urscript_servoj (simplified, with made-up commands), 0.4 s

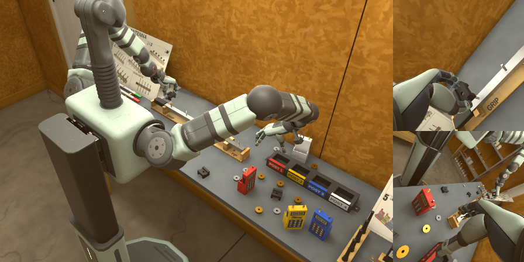R joints 136 37 3 85 -3 -70 -126, 465 -320 172, 1 1 -100, -32 95 0, 81, tips 13 -10 103, 18 89 104, 3 90 105, -11 90 102. L joints 140 24 9 122 15 19 -17, 497 242 125, 0 0 -100, -100 1 0, 32, tips 13 -17 104, 20 -61 105, 5 -61 105, -9 -36 47. Torso joints 781. Base. Camera -376 -762 1031, 55 53 -65, 68 -73 -2
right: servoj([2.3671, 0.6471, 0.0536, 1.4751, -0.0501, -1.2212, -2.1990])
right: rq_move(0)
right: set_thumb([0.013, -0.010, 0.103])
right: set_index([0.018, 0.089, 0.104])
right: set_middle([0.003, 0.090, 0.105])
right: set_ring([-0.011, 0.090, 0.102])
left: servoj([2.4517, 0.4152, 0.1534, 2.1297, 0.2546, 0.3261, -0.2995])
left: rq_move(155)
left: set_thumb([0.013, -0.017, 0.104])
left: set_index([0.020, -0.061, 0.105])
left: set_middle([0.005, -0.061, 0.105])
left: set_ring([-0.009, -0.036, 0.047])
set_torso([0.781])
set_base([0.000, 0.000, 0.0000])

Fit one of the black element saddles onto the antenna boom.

right: servoj([2.3680, 0.6470, 0.0532, 1.4761, -0.0499, -1.2206, -2.1991])
left: servoj([2.3714, 0.3973, 0.1589, 2.1099, 0.2479, 0.3926, -0.2905])
left: rq_move(203)
left: set_thumb([0.014, -0.027, 0.103])
left: set_index([0.020, -0.055, 0.104])
left: set_middle([0.005, -0.055, 0.103])
